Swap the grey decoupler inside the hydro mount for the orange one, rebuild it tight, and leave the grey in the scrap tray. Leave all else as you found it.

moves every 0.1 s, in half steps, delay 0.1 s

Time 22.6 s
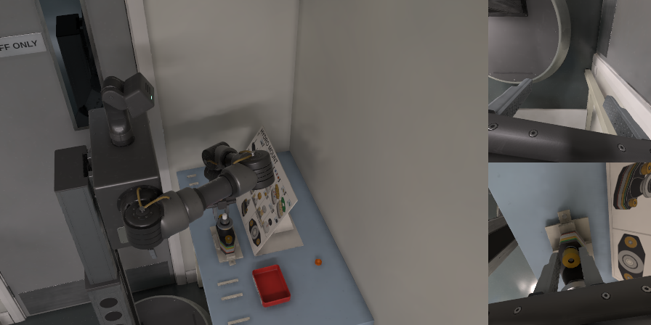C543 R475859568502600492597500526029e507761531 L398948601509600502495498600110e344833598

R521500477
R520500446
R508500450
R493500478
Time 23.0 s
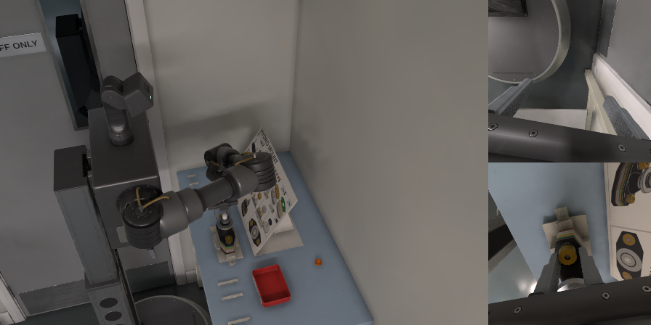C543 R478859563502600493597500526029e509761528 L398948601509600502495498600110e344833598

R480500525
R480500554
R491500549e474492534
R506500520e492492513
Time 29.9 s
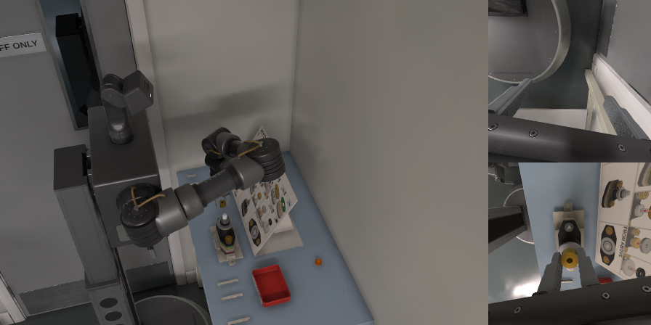C543 R478834559501600500591499541023e515740518 L398948601509600502495498600110e345832598

R530528399498520501500
R527552413500514500500e530540425
R523572428e525554436
R520584439
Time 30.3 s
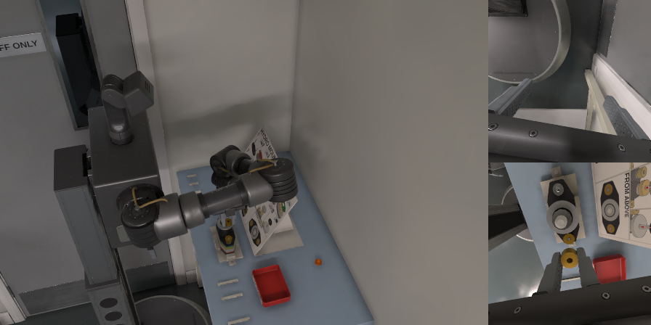C543 R484839540500600500596500527023e523745501 L398948601509600502495498600110e345832598

R521588441
R521590444
R519592449
R513594465
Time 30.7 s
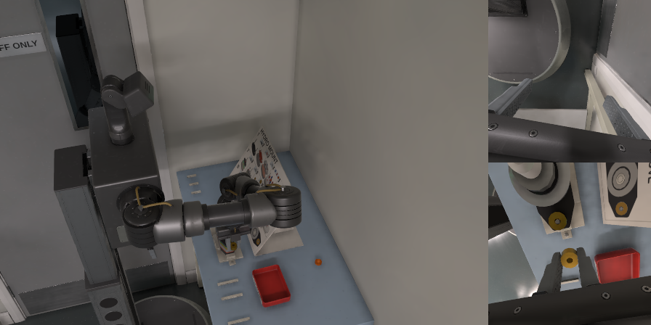C543 R489857528500600500596500526023e526760489 L398948601509600502495498600110e345832598

R505590482
R501570494
R500546500e493534497
R500524500e497514502
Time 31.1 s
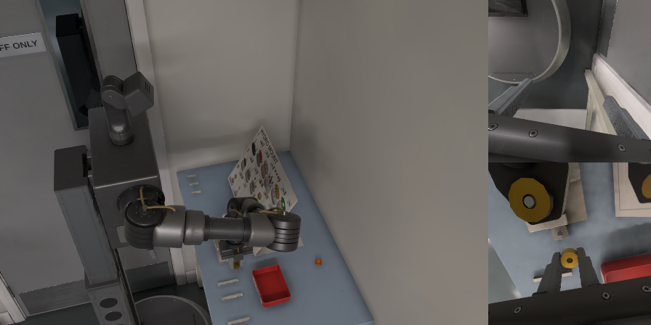C543 R490875523500600500596500527023e525775482 L398948601509600502495498600110e345832598

R500508500500500500511
hold
hold
hold
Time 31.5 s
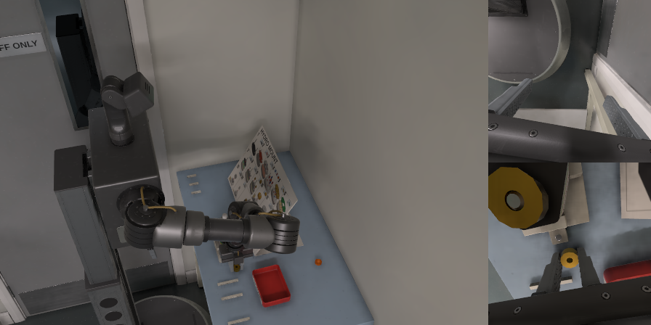C543 R490878523500600500596500527032e524777483 L398948601509600502495498600110e345832598

hold
hold
R495462508500508500500
R492424517500516500500
R487408528500524500500
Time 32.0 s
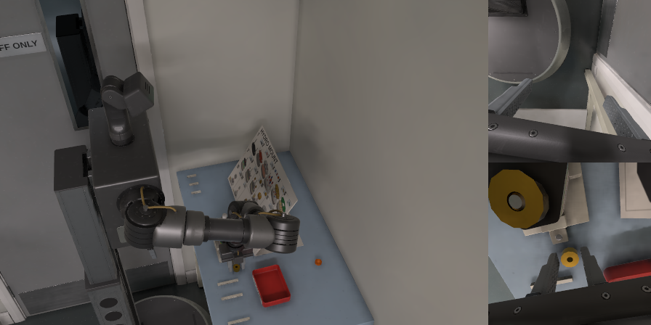C543 R490876523500600500597500525034e524776483 L398948601509600502495498600110e345832598

R481418536500530500500
R479428545500534500500
R481440551498536501500e493448559
R482464557498534501500e486468564
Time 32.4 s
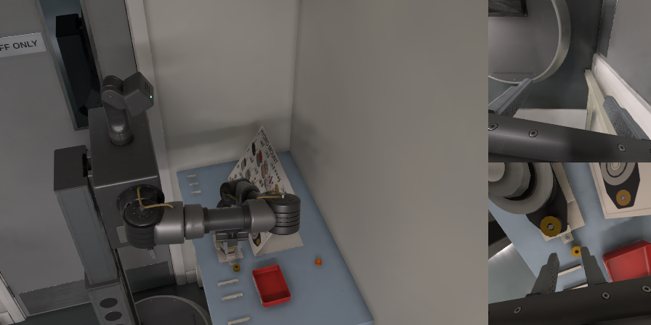C543 R487859530500600500600500505034e525763491 L398948601509600502495498600110e345832598

R483490559500530500500e483490561
R487518539500518500500
R495532515
R501526502
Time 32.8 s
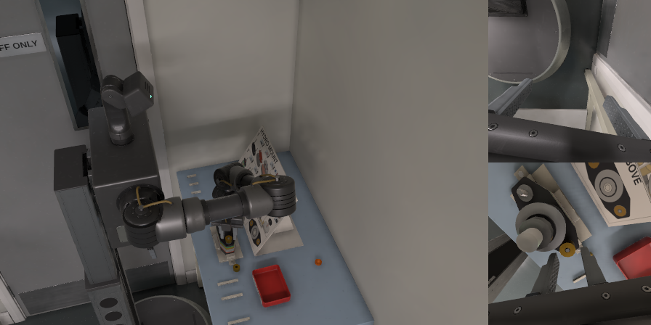C543 R483855541500600500599500485034e522760503 L398948601509600502495498600110e345832598

R502510499
hold
hold
hold
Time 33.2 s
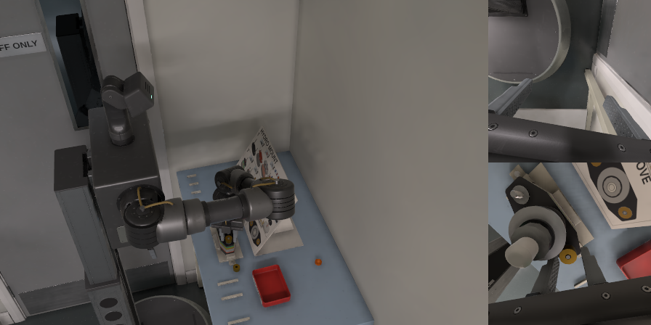C543 R484859541500600500599500485034e522763503 L398948601509600502495498600110e345832598

R498502501500500500496
R498504501500500500479
hold
hold
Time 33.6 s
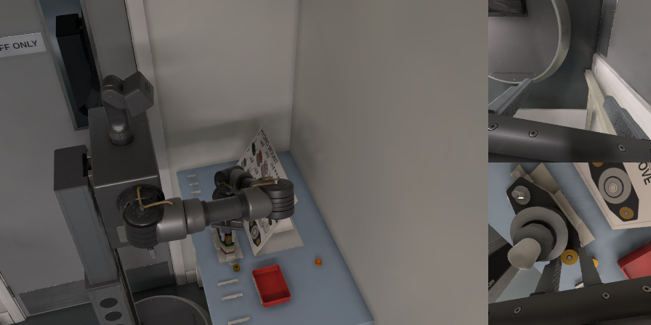C543 R483859541500600500599500485024e522764503 L398948601509600502495498600110e345832598

hold
R498500501500492500500
R498500501500454500500
R498500501500412500500
R498500501500388500500
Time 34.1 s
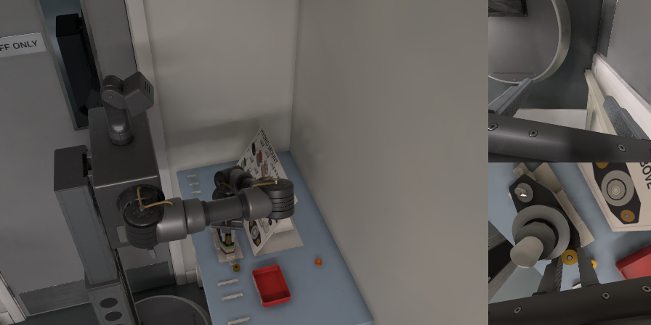C543 R483859541500600500600500497023e522763503 L398948601509600502495498600110e345832598

R498502501500388500510e498486508
R498502501500428500506
R498502501500470500500
hold
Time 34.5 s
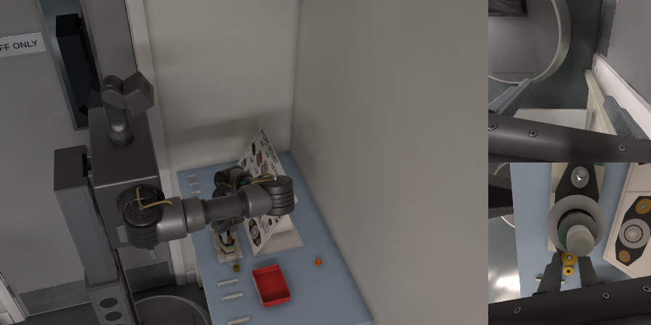C543 R483859541500600500579500561029e522761504 L398948601509600502495498600110e345832598

R500498500500508500500
R500498500500546500500
R500500500501580502500
R499500513508568505500
